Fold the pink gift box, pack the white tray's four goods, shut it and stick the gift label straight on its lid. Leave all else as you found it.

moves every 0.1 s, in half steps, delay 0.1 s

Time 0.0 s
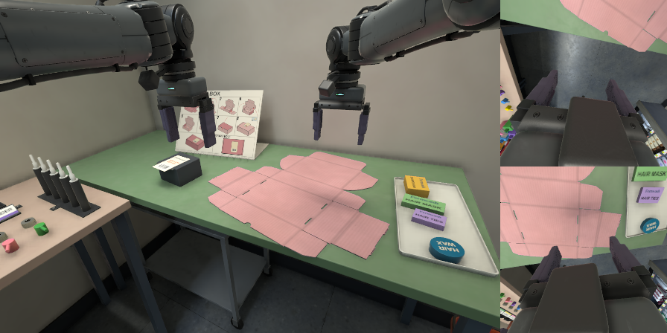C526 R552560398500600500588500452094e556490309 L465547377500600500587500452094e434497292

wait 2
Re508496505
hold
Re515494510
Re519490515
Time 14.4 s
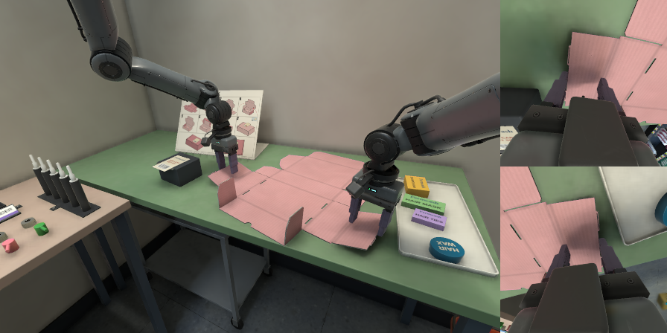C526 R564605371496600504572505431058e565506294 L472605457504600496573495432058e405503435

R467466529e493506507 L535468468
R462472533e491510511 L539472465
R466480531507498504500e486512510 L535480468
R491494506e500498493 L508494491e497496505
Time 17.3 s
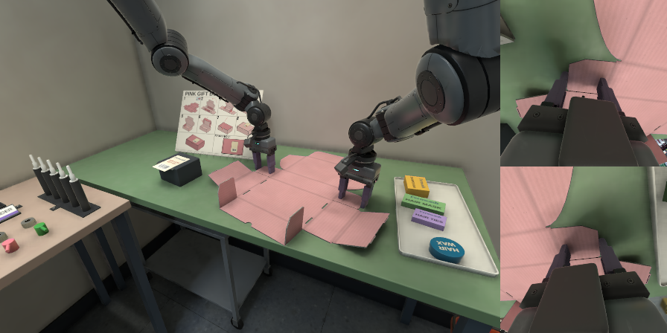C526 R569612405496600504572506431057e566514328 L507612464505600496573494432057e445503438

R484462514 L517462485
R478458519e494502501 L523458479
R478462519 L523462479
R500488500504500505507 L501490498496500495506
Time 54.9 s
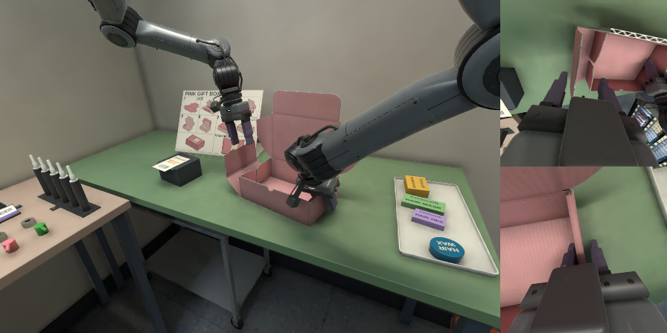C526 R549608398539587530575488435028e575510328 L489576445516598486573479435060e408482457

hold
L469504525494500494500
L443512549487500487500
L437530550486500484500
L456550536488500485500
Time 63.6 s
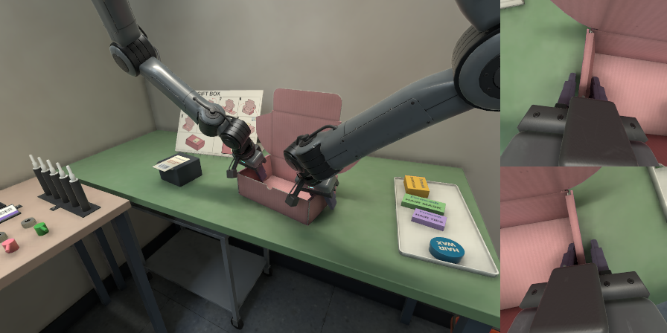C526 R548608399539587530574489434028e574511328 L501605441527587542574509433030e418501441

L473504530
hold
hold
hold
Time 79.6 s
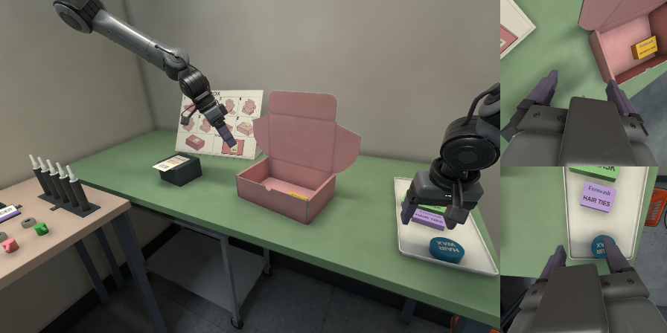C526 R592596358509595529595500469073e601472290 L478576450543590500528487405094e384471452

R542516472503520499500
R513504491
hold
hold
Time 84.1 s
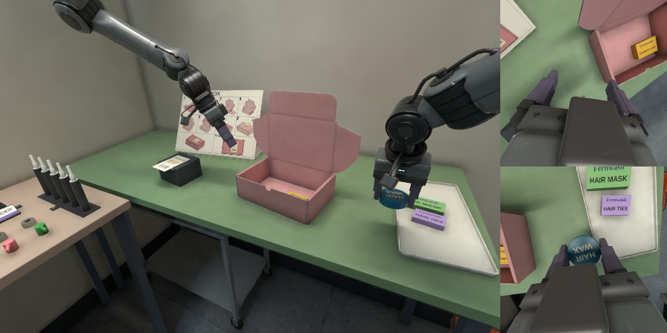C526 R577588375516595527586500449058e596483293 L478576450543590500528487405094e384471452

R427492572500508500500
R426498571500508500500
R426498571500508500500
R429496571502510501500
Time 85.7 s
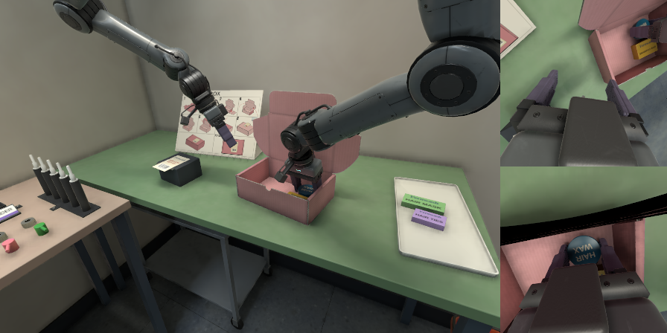C526 R538610417520595524576500435058e567513335 L478576450543590500528487405094e384471452

hold
hold
hold
hold
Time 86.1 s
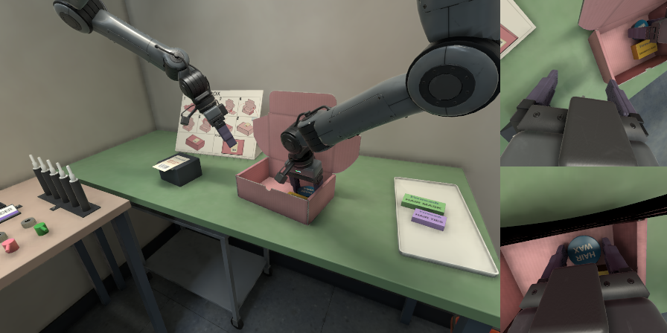C526 R538610417520595524576500436068e567513335 L478576450543590500528487405094e384471452

hold
R497454501
R496408502
R503394499e525490469
R511402490e522492462
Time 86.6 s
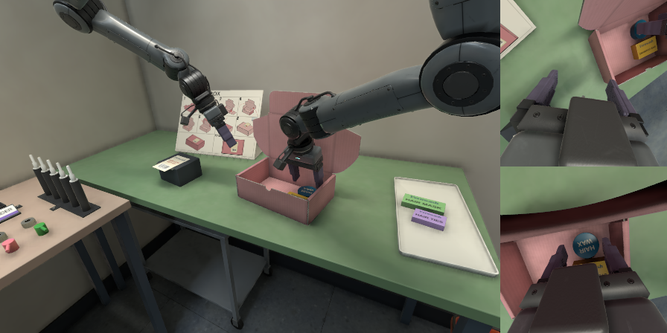C526 R538597417520595524577500436068e569512331 L478576450543590500528487405094e384471452

R539436465e528486442
R566476438e540474426
R581496426501500498500e548462422
R581502426e547456423
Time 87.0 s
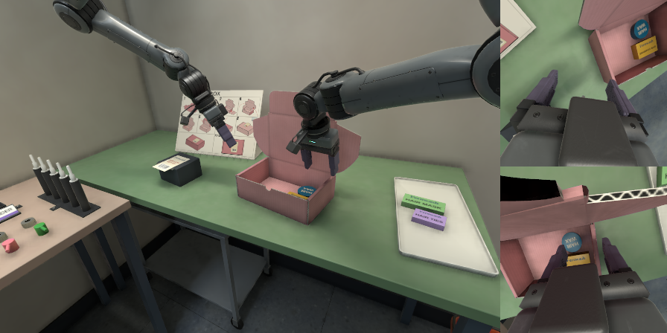C526 R548585407520595524577500436068e575509319 L478576450543590500528487405094e384471452

R578502427e545452429
R581502426
R583504427501500498500
R583508434501500498515
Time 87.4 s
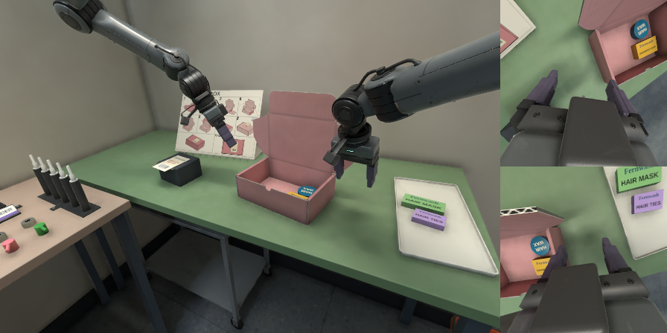C526 R565586390521595525577500436068e585498303 L478576450543590500528487405094e384471452

R589518455
R597530474e529466492
R600538488e523478505
R601540494501500498500e515488510
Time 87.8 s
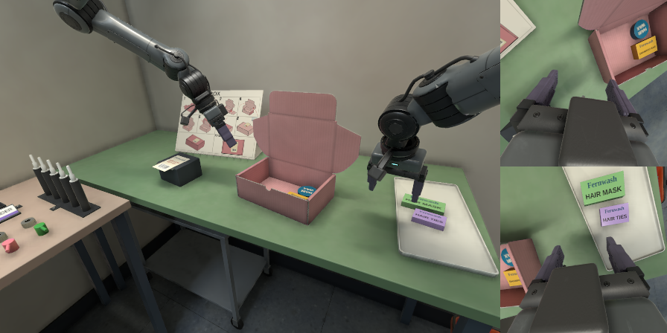C526 R586591381521594525577500436083e593488296 L478576450543590500528487405094e384471452

R600540496
R591538495
R556522498
hold
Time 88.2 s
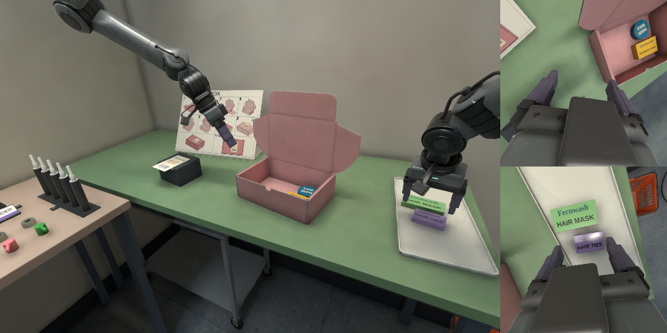C526 R606599379522594526577500436083e595486299 L478576450543590500528487405094e384471452

hold
hold
R502532497500504500500
R504560493500506500500
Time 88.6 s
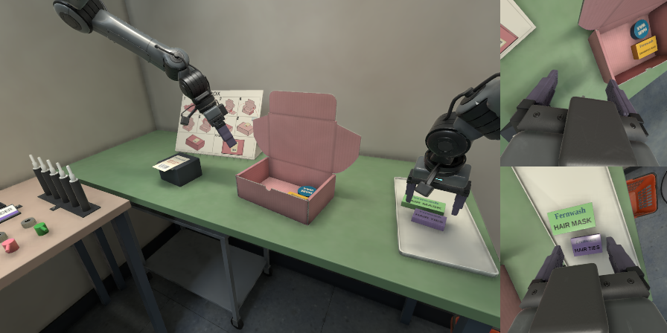C526 R607600379522594526576500436083e595487299 L478576450543590500528487405094e384471452

R500552496
R501528498
hold
R500502500
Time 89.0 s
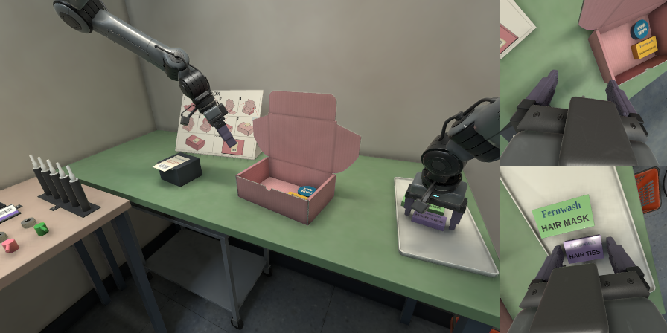C526 R607610378522594525575500434083e591493302 L478576450543590500528487405094e384471452

R500500500500500500497
hold
R500500500500500500496
hold
R500500500500500500497
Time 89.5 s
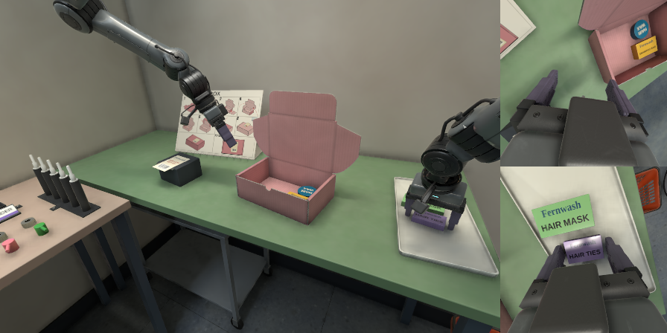C526 R607610378522594525575500434079e591493302 L478576450543590500528487405094e384471452

hold
R500500500500500500497
hold
R500500500500500500497
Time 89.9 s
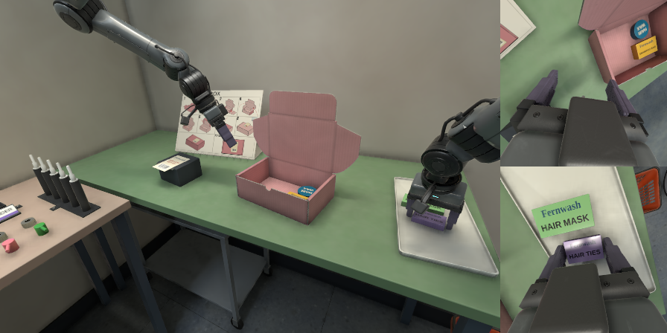C526 R607610378522594525575500434073e591493302 L478576450543590500528487405094e384471452

hold
R500500500500500500497
hold
R500500500500500500497
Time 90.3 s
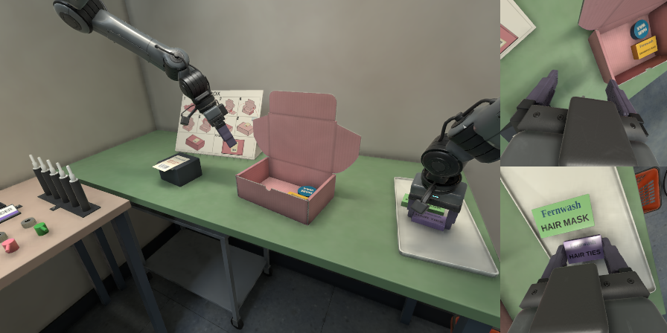C526 R607610378522594525575500434068e591493302 L478576450543590500528487405094e384471452

hold
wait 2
R494454501
R482412503
R453420503e525460473
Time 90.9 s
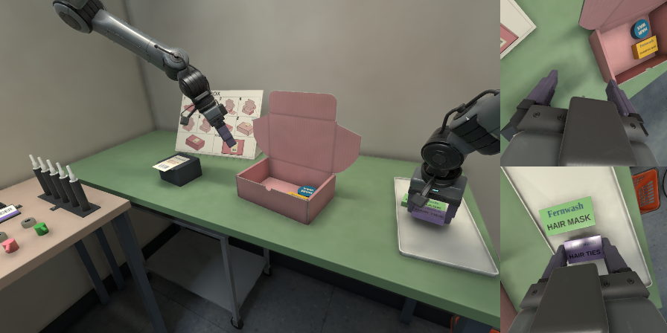C526 R606603379522594525575500434067e592491301 L478576450543590500528487405094e384471452

R416446508
R395460511
R395464511
R398470518
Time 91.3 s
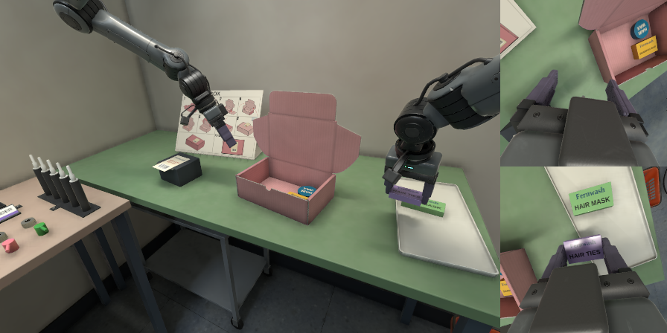C526 R588591381522594525575500434067e594486296 L478576450543590500528487405094e384471452

R399476528500498500500
R406484547
R414494564e466552549
R419498574
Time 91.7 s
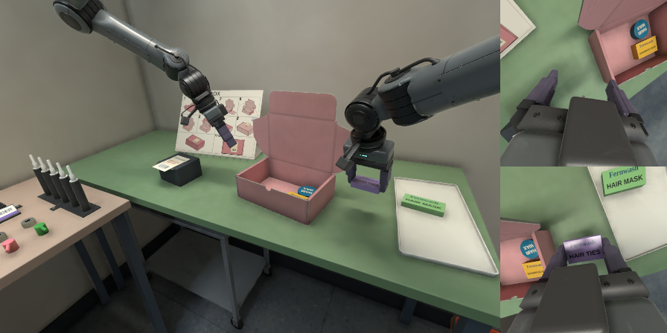C526 R567586389522594525575500434067e588494299 L478576450543590500528487405094e384471452

R421498575502498501500
R419498571
R419498571
R417498573
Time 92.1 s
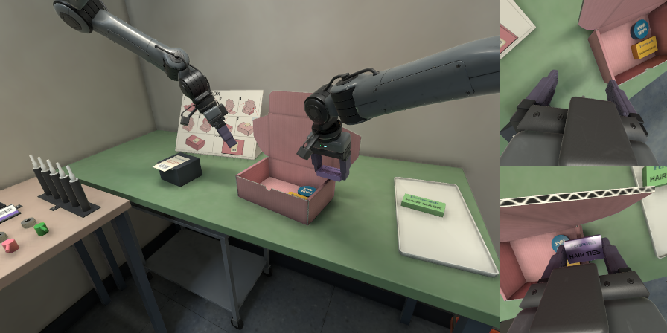C526 R549586406522594526576500435067e579505314 L478576450543590500528487405094e384471452

R417498573500498500500
R419498571
R421500571
R425514568
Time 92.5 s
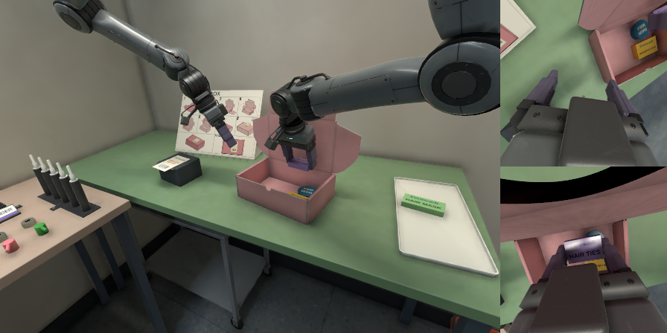C526 R531586423522594526577500436067e569512332 L478576450543590500528487405094e384471452

R435532560
R463564538500498500500e457502556
R490590515e470500535
R504584500
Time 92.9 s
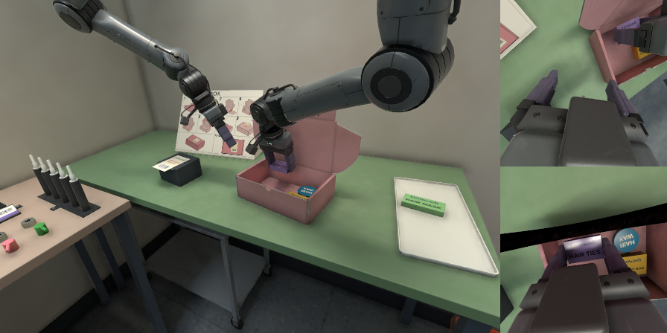C526 R520596434522594526577500436067e557514348 L478576451543591500528487405094e384471452

R501562498
R500540500
R503524499500500500510
R503512499
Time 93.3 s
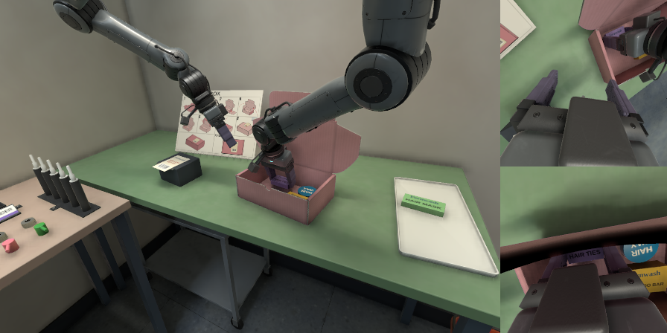C526 R521609434522594526577500436067e552514352 L478576450543590500528487405094e384471452

hold
R500500500
hold
hold
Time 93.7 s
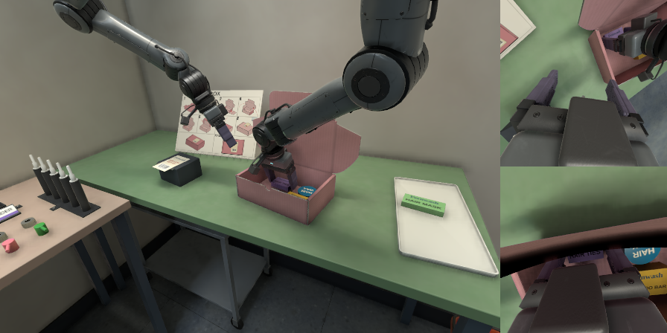C526 R521610434522594526577500436077e551514352 L478576450543590500528487405094e384471452

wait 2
R500454500
R501406498
R506392494500498500500
R513404487498492499500
